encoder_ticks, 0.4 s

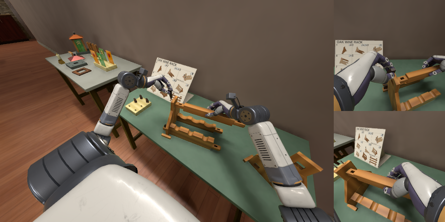R joints 51 4 -47 84 48 -62 48, 589 159 992, -20 63 -75, 95 32 2, 23, tips 15 26 124, 20 64 126, 4 64 125, -13 63 122, -28 61 109. L joints 5 43 29 118 71 -71 30, 514 376 1076, 36 -61 -71, -93 -25 -26, 4, tips 16 -38 124, 24 -57 126, 7 -57 125, -10 -43 56, -22 -42 51. Torso joints 705. Base. Head 40 44. Camera 113 53 1420, 55 46 -69, 64 -77 0
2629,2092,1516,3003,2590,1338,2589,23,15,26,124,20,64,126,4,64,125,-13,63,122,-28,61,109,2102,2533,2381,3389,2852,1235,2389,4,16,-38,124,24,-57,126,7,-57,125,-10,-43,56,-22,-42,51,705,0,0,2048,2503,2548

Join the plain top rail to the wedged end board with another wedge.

2631,2077,1510,2998,2576,1338,2600,8,15,58,112,20,45,119,4,56,122,-12,59,121,-27,60,109,2102,2532,2382,3390,2852,1235,2390,0,18,-56,117,22,-47,122,6,-48,121,-10,-43,56,-22,-42,51,705,0,0,2048,2503,2548
